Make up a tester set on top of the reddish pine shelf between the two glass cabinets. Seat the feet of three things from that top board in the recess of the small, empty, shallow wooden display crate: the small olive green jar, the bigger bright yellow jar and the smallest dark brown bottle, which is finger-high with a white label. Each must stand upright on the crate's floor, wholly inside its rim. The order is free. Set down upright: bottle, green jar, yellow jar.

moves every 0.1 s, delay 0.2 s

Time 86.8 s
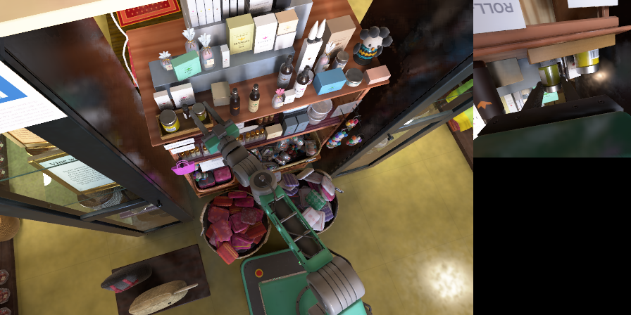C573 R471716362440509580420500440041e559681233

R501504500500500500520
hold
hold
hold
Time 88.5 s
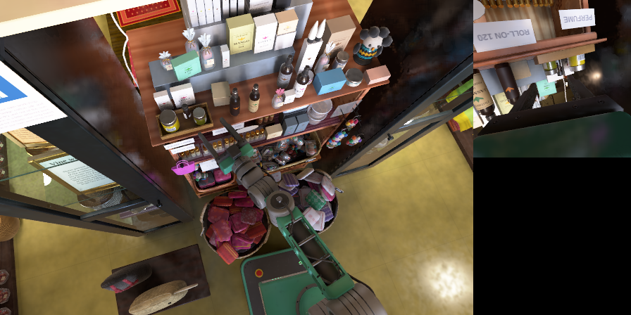C573 R483714345440508580420500440077e569675217

R502497497
hold
hold
R500500500
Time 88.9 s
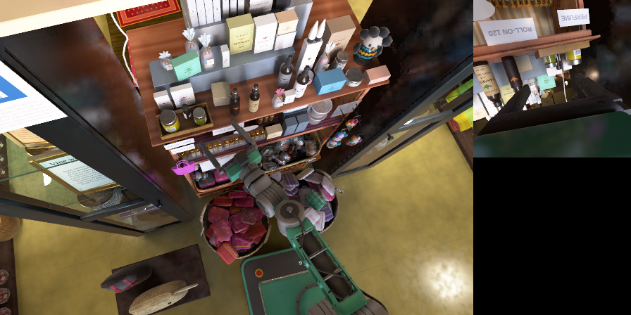C573 R487711340440508580420500440109e573674210

hold
hold
hold
hold
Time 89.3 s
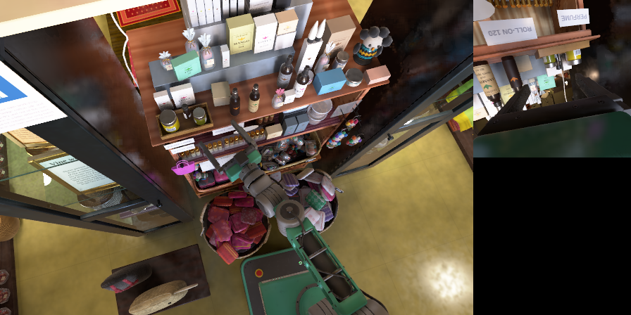C573 R487711340440508580420500440109e573674210

hold
hold
hold
hold
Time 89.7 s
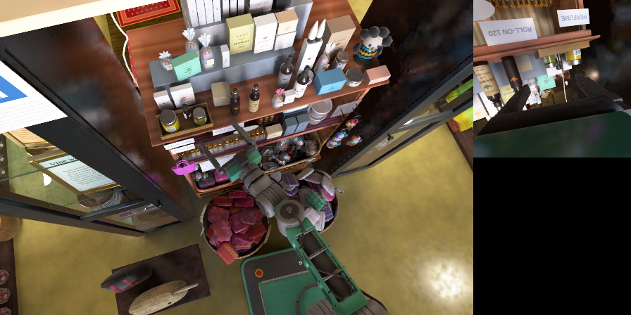C573 R487711340440508580420500440109e573674210

done
